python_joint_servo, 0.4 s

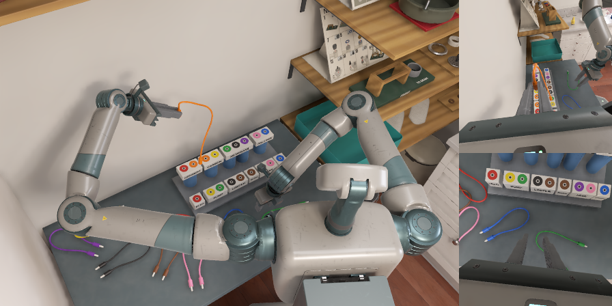R joints 97 -4 -118 122 65 -64 107, 404 107 140, 21 12 -97, 45 -89 -1, 40. L joints 89 83 -67 101 127 -70 -40, 565 420 490, 40 -68 -62, -86 -51 0, 12. Torso joints 803. Base. Camera -462 338 1559, 62 -6 -78, -6 -100 3
right.servo_j([1.701, -0.069, -2.068, 2.127, 1.136, -1.120, 1.866])
right.gripper.move(0.040)
left.servo_j([1.548, 1.454, -1.169, 1.771, 2.214, -1.229, -0.701])
left.gripper.move(0.012)
torso.move(0.803)
base.move(0.000, 0.000, 0.000)

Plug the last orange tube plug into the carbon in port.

right.servo_j([1.746, -0.098, -2.001, 2.196, 0.956, -1.188, 1.974])
left.servo_j([1.546, 1.455, -1.170, 1.772, 2.215, -1.227, -0.702])
left.gripper.move(0.000)
